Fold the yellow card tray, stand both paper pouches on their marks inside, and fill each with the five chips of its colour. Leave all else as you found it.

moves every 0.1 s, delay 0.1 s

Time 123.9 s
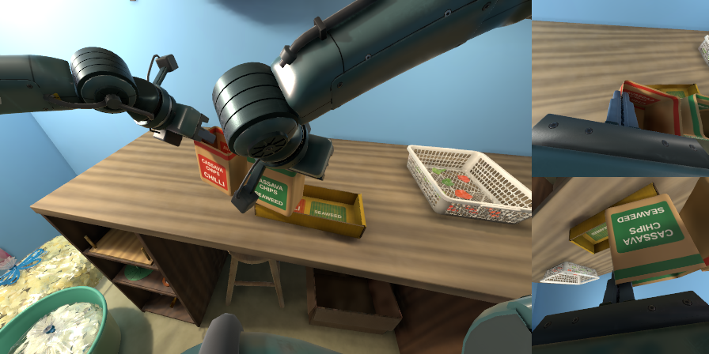C538 R512554324536569563413500549002e559483291 L463553351536569563587500450002e384510270 E490538

B484461528
B484461527
B484462526
B484463525
B485465525
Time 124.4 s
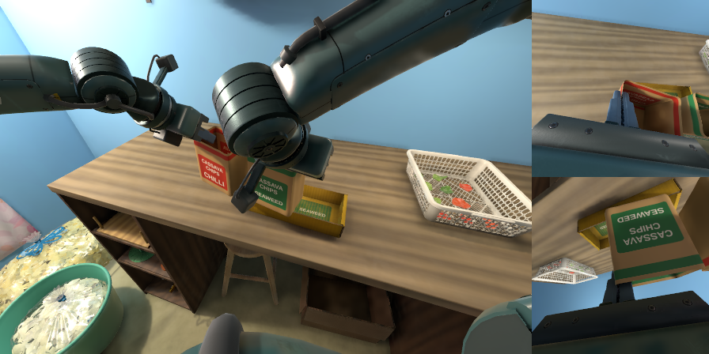C538 R512554324536569563413500549002e561483291 L463553351536569563587500450002e386510269 E490538

B486466524
B486468522
B487470521
B488472520
B489474518
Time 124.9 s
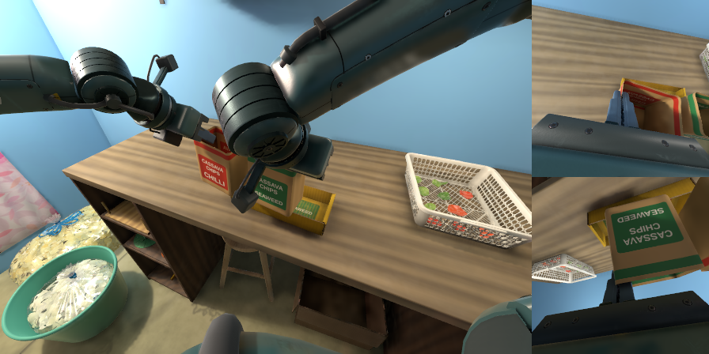C538 R512554324535569563413500549002e560483291 L463553351536569563587500450002e385510270 E490538

B490477516
B491479514
B492482512
B493485510
B495488508
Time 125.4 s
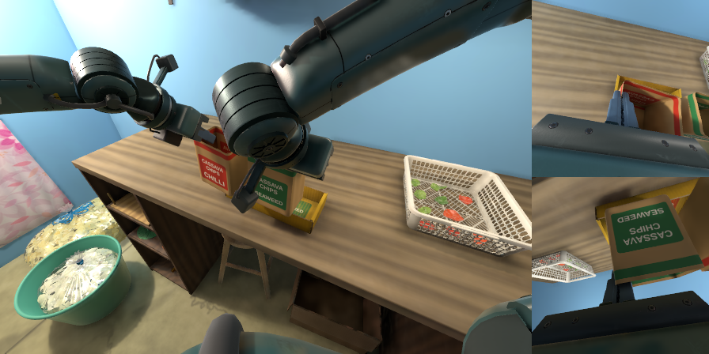C538 R512554324535569563413500549002e560483291 L463553351536570563587500450002e385510269 E490538

B496491506
B497495504
hold
hold
hold
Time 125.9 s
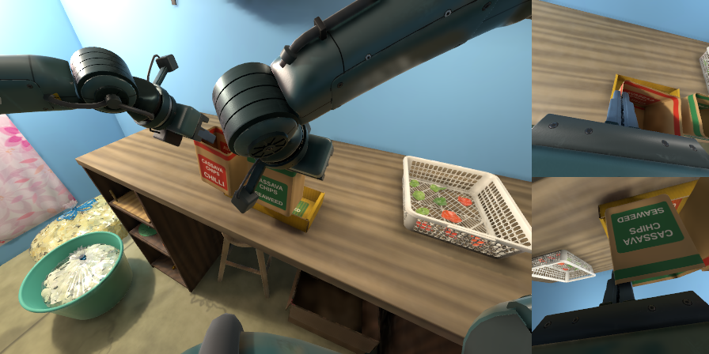C538 R512554324535569563413500549002e561483291 L463553351536569563587500451002e386510269 E490538

hold
hold
E495501
E474502
E443504
E414505
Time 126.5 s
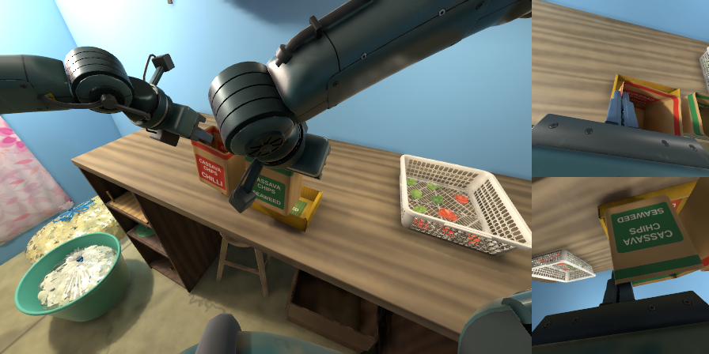C538 R509554324534569564412500547002e559483293 L459553350534570563588500453002e385510265 E488538

E399506
E405506
E431505
hold
hold
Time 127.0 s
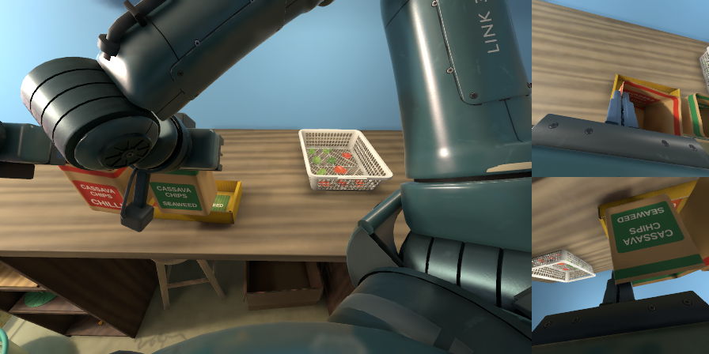C540 R467553321504569572400500506002e525482314 L410553324504570572600500494002e378509216 E464540

hold
hold
hold
hold
R500501503 L501501504
R501506520 L504506522
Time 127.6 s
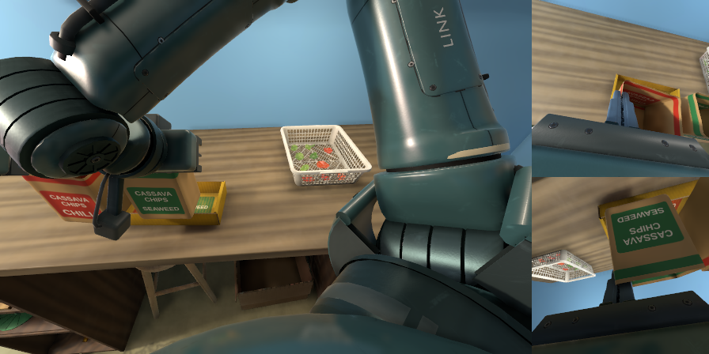C540 R459553319498569572400500497002e517482316 L402552316498569572600500503002e380509206 E459540

R501513537 L507513541500499500500
R501519544 L509520547
R501523539500501500500 L508523542500499500500
R500528527 L505528529
R499533516e491514510 L502533518501499500500e506513520
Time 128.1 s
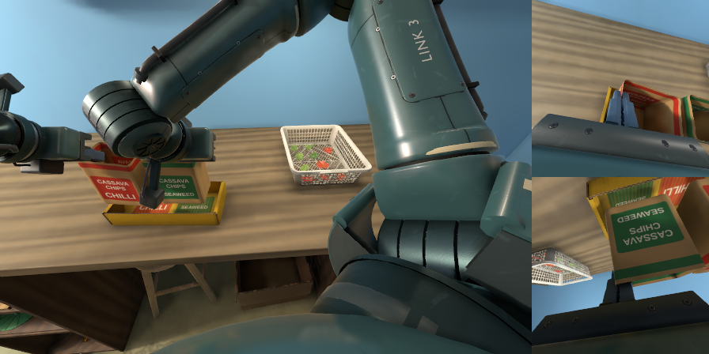C540 R459562337499570572400500498002e522489324 L406562336497570571600500504002e384513224 E459540

R499531508 L501533508
R499527502e489517510 L501528502
R499523500e492521513 L501523500
R499518500e494516509 L500518500
R500509500 L500510500
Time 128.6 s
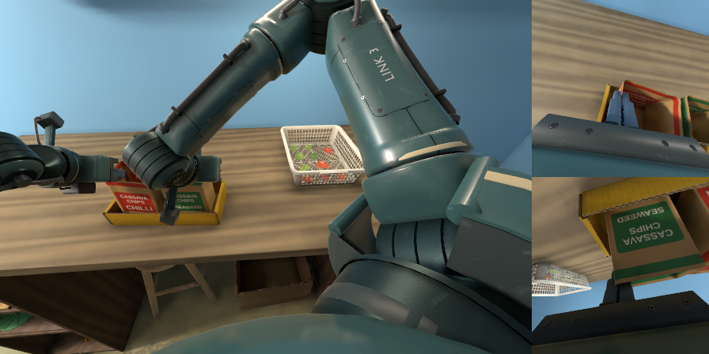C540 R459578340499570572400500498002e516498330 L406577339497569572600500505002e386519230 E459540

hold
hold
R500501500
R500501500500500500540 L500500500500500500528
R500499500500500500540
R500496499500500500540
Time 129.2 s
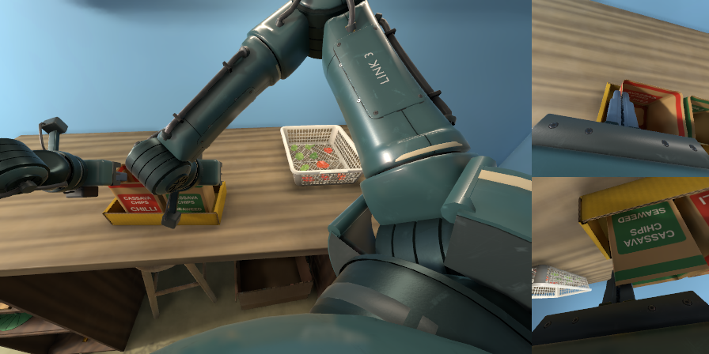C540 R459579340499569572400500498007e516500331 L406578339497569572600500504002e385520231 E459540

R500487497499501501540 L500498500
R502478496499502502500 L500496499
R508471499498507507500 L500492498
R516469503496513513500 L500488497
R525477512493522520500 L499485495
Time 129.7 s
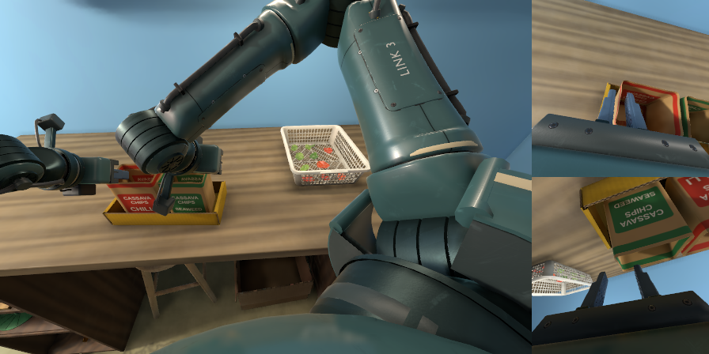C540 R460570339499570571400495503047e521496330 L406577339497569572600500504018e385520230 E459540

R531488520491529525500 L497483493
R535497524490533527500e554516508 L494482491
R537503526490536527500e554521505 L491481489
R537506526490538526500e550528504 L487482486
R537508526490539524500e547536504 L484484484
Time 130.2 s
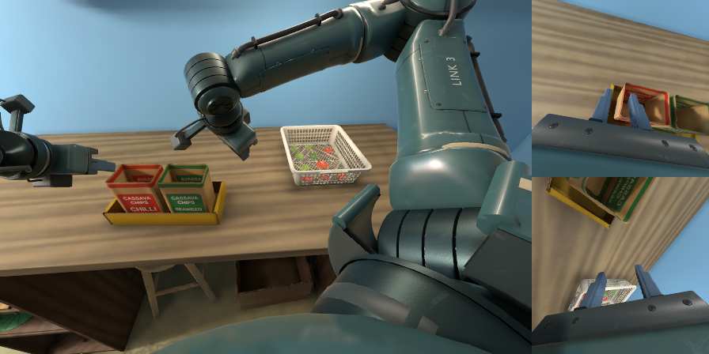C540 R477564350500581559428459556051e549502334 L404567335497569572600500505030e383515225 E459540

R537508527491539522500e543537501 L481487482
R537509527491540521500e539534496 L479490481
R537508526490541521500e535528491 L476492480
R537508526490542519500 L476494479
R536508527491542517500 L476495479
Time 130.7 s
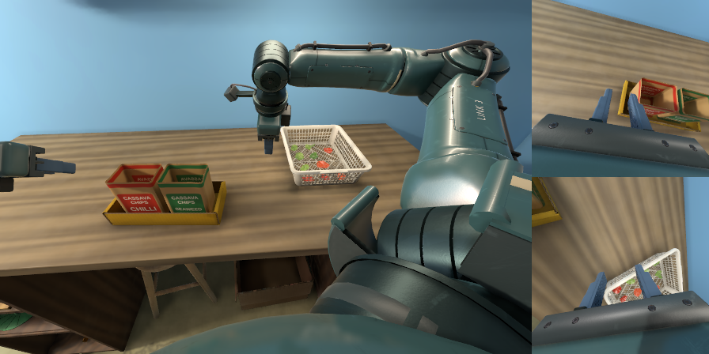C540 R500569366501592540515460590051e572520333 L392560323497569572600500505030e379514212 E459540

R536508527491543515500 L476497479
R537508527491544513500 L476499478e495503477
R537508527490544512500 L476500478
R537508527490544511500 L476501478
R536509527491544510500 L476502477
